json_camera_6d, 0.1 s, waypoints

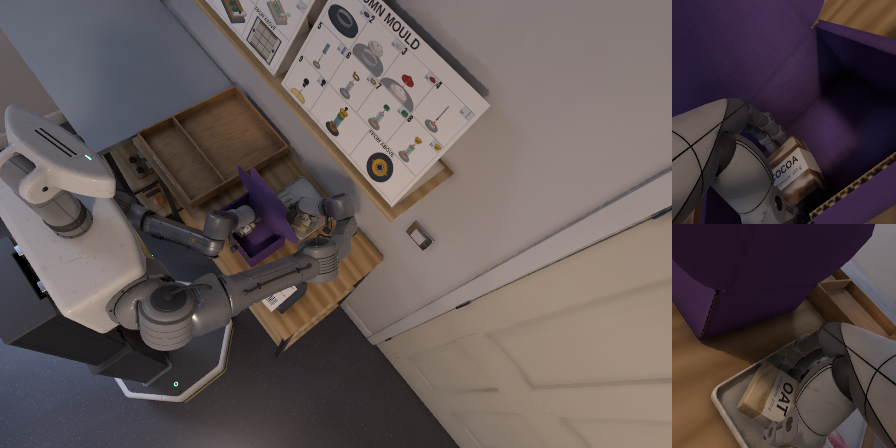R -123 -16 1508, -19 40 90, -89 -46 2, 53, tips 13 16 134, 26 86 135, 7 86 135, -11 43 68. L -334 4 1458, -32 23 92, -75 53 -39, 76, tips 11 -4 134, 26 -96 136, 7 -97 135, -11 -46 62. Base. Camera 1400, 19 -40 -90
{"right": {"position": [-0.123, -0.016, 1.508], "rotation": [-0.422, 0.794, -0.437, -0.887, -0.461, 0.019], "gripper": 0.053, "thumb": [0.013, 0.016, 0.134], "index": [0.026, 0.086, 0.135], "middle": [0.007, 0.086, 0.135], "ring": [-0.011, 0.043, 0.068]}, "left": {"position": [-0.334, 0.004, 1.458], "rotation": [0.580, 0.814, -0.006, -0.751, 0.532, -0.391], "gripper": 0.076, "thumb": [0.011, -0.004, 0.134], "index": [0.026, -0.096, 0.136], "middle": [0.007, -0.097, 0.135], "ring": [-0.011, -0.046, 0.062]}, "base": [0.000, 0.000, 0.000]}

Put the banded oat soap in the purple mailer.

{"right": {"position": [-0.112, -0.031, 1.450], "rotation": [-0.433, 0.791, -0.433, -0.882, -0.470, 0.024], "gripper": 0.039, "thumb": [0.014, 0.033, 0.131], "index": [0.024, 0.076, 0.134], "middle": [0.007, 0.076, 0.133], "ring": [-0.011, 0.044, 0.063]}, "left": {"position": [-0.323, -0.020, 1.404], "rotation": [0.576, 0.818, -0.011, -0.757, 0.528, -0.385], "gripper": 0.076, "thumb": [0.011, -0.005, 0.134], "index": [0.026, -0.096, 0.136], "middle": [0.007, -0.096, 0.135], "ring": [-0.011, -0.044, 0.070]}, "base": [0.000, 0.000, 0.001]}
